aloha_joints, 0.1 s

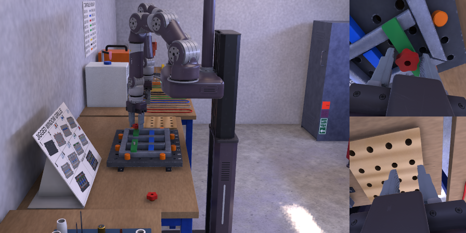R joints 53 46 21 120 0 -7 -54, 224 -411 127, 0 0 -100, 0 -100 0, 35. L joints -50 46 34 98 -2 2 103, 270 -58 93, 0 0 -100, 78 -63 0, 47. Torso joints 879. Base. Camera 161 1751 692, -4 -96 -29, -100 4 2
[-0.865, 0.804, 0.594, 1.709, -0.030, 0.029, 1.789, 0.50, 0.933, 0.796, 0.371, 2.101, 0.003, -0.128, -0.942, 0.37, 0.879, 0.000, 0.000, 0.000]

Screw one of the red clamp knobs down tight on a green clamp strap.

[-0.866, 0.744, 0.688, 1.645, -0.037, 0.062, 2.260, 0.50, 0.934, 0.818, 0.318, 2.136, 0.005, -0.133, -0.944, 0.37, 0.877, 0.000, 0.000, 0.000]
